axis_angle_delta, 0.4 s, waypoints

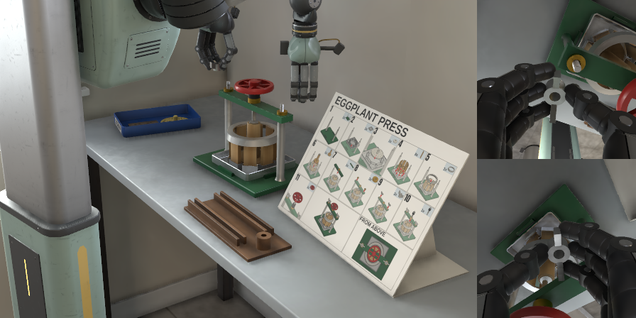R 567 -80 223, 0 0 -100, -72 -69 0, 16, tips 0 -16 144, 23 11 145, 0 18 147, -23 11 145. L 511 164 265, 0 0 -100, 15 -99 0, 16, tips 0 16 145, 23 -10 144, 0 -17 146, -23 -11 145. Base. Camera -758 -1177 780, 65 65 -39, 71 -71 0

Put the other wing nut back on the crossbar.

right position: -7.6 0.3 5.2; rotation: 0.01 0.01 1.00 28.9; gripper: 0.2; thumb: 0.0 1.6 -0.6; index: 0.0 -0.7 -0.2; middle: 0.0 -1.6 -0.6; ring: 0.0 -0.7 -0.2
left position: -0.9 -2.2 0.8; rotation: -0.02 -0.01 -1.00 17.4; gripper: 0.1; thumb: 0.0 -1.6 -0.6; index: 0.0 0.6 -0.3; middle: 0.0 1.6 -0.6; ring: 0.0 0.6 -0.2
base: 0.0 0.0 0.0
